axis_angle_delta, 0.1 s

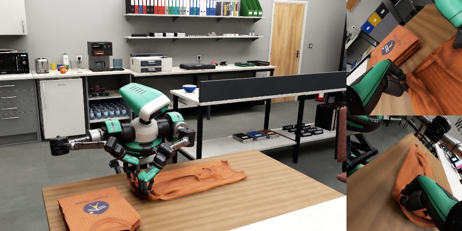R 427 -182 55, 1 2 -100, 0 100 2, 0, tips 15 35 124, 22 50 126, 3 51 126, -12 47 122, -28 49 109. L 630 -182 57, 1 3 -100, 1 100 3, 0, tips 15 -36 124, 21 -49 125, 5 -48 126, -13 -47 122, -27 -49 109. Base. Camera 1968 -687 819, -87 42 -26, 43 90 1

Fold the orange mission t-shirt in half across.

right position: -0.2 3.8 4.3; rotation: -0.91 0.41 -0.03 1.2; gripper: 0.0; thumb: 0.5 3.7 -1.8; index: -0.3 -2.2 -1.1; middle: 0.2 -1.1 -0.6; ring: 0.0 0.0 0.0; little: 0.0 0.0 0.0
left position: -0.2 3.8 4.2; rotation: -0.95 0.30 -0.08 1.0; thumb: 0.4 -3.5 -1.8; index: -0.2 2.0 -1.0; middle: 0.0 1.1 -0.7; ring: 0.0 -0.1 0.0; little: 0.0 0.0 0.0
base: 0.0 0.0 0.0
